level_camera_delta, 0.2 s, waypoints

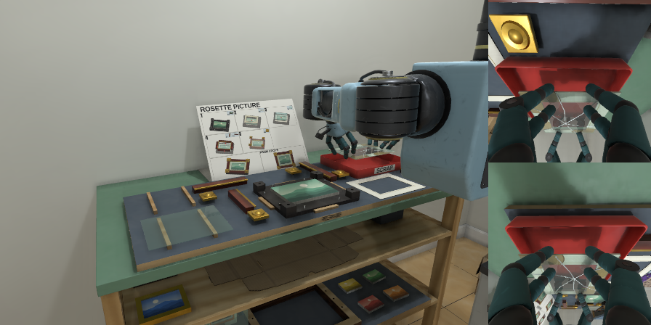R 533 326 1201, -37 91 -17, 42 0 -91, 44, tips 19 -30 131, 19 30 131, -19 30 131, -19 -30 131. L 368 327 1125, 37 92 16, -42 0 91, 44, tips 19 30 131, 19 -30 131, -19 -30 131, -19 30 131. Base. Camera 416, -1 31 95, 100 2 0

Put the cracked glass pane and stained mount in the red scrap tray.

R496501498500500501502t499500500i500502501m500500500r500500500 L505500501501500499501t500501500i500499500m500499500r500500500 B500500500
